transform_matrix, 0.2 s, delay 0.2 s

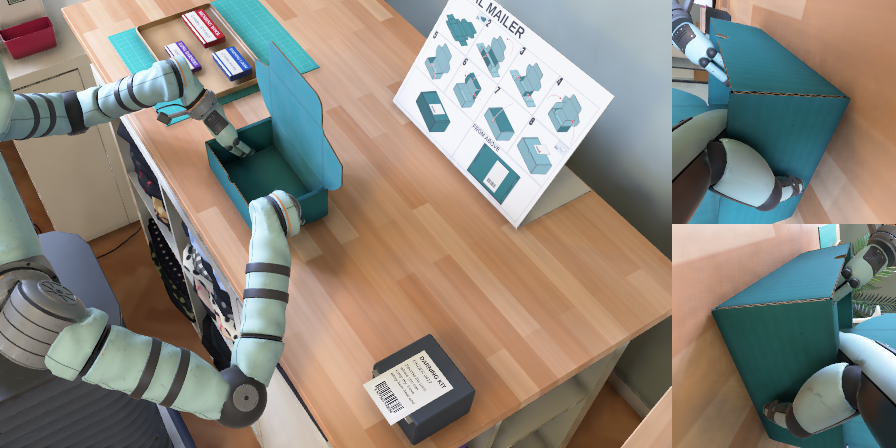R 544 -110 24, 55 -2 -84, 5 100 0, 5, tips 11 31 103, 17 48 104, 4 49 104. L 539 111 20, 53 5 -85, -5 100 3, 3, tips 11 -32 104, 16 -48 104, 3 -49 105. Base. Camera 143 -911 1108, 33 54 -78, 86 -52 0
right matrix: -0.836 0.047 0.546 0.544 0.041 0.999 -0.023 -0.110 -0.547 0.003 -0.837 0.024; gripper: 0.005; thumb: 0.011 0.031 0.103; index: 0.017 0.048 0.104; middle: 0.004 0.049 0.104
left matrix: -0.846 -0.053 0.531 0.539 -0.030 0.998 0.051 0.111 -0.533 0.027 -0.846 0.020; gripper: 0.003; thumb: 0.011 -0.032 0.104; index: 0.016 -0.048 0.104; middle: 0.003 -0.049 0.105
base: 0.000 0.000 0.000

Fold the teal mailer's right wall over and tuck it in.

right matrix: -0.838 0.038 0.545 0.544 0.023 0.999 -0.035 -0.110 -0.546 -0.017 -0.838 0.008; gripper: 0.000; thumb: 0.013 0.038 0.101; index: 0.016 0.048 0.104; middle: 0.004 0.049 0.105
left matrix: -0.842 -0.048 0.537 0.539 -0.028 0.999 0.046 0.110 -0.539 0.024 -0.842 0.019; gripper: 0.000; thumb: 0.016 -0.064 0.086; index: 0.017 -0.029 0.096; middle: 0.004 -0.038 0.100
